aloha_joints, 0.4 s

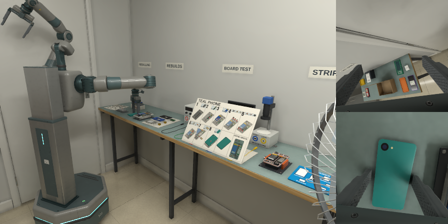R joints 95 60 -106 115 -93 78 -91, 528 -346 835, 0 0 -100, -56 -83 0, 88. L joints 145 -8 -1 92 -147 -105 -119, -22 335 1539, -19 64 -75, 64 -49 -59, 128. Torso joints 642. Base. Camera -1104 -1291 1345, 90 34 -26, 36 -93 0
[2.527, -0.134, -0.020, 1.611, -2.561, -1.828, -2.069, 1.00, 1.650, 1.052, -1.851, 2.012, -1.626, 1.360, -1.591, 0.68, 0.642, 0.000, 0.000, 0.000]

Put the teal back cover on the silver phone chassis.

[2.527, -0.134, -0.020, 1.611, -2.561, -1.828, -2.069, 1.00, 1.648, 1.053, -1.851, 2.012, -1.627, 1.358, -1.593, 0.66, 0.642, 0.000, 0.000, 0.000]
